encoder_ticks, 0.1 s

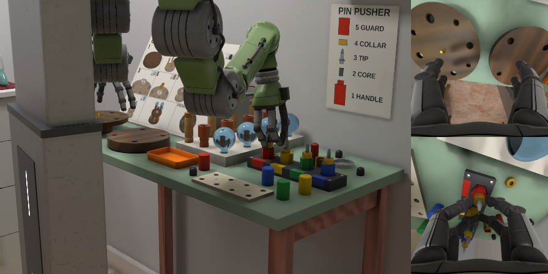R joints -35 2 25 85 111 148 123, 436 4 70, 7 -13 -99, 88 48 0, 17, tips 18 -16 146, 18 16 147, -18 5 143, -18 -6 143. L joints 69 -31 59 86 65 -153 106, 196 495 109, 0 0 -100, 34 -94 0, 126, tips 18 74 147, 18 -74 147, -18 -74 147, -18 74 147. Torso joints 754. Base. Camera -422 -1125 448, 49 84 -25, 86 -50 0
1653,2066,2338,3013,3309,3727,3444,17,18,-16,146,18,16,147,-18,5,143,-18,-6,143,2830,1695,2725,3032,2783,304,3253,126,18,74,147,18,-74,147,-18,-74,147,-18,74,147,754,0,0,2048

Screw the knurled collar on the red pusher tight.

1659,2093,2319,3003,3237,3828,3665,2,18,-2,140,18,-5,137,-18,-6,137,-18,6,137,2831,1694,2725,3032,2783,304,3252,126,18,74,147,18,-74,147,-18,-74,147,-18,74,147,754,0,0,2048
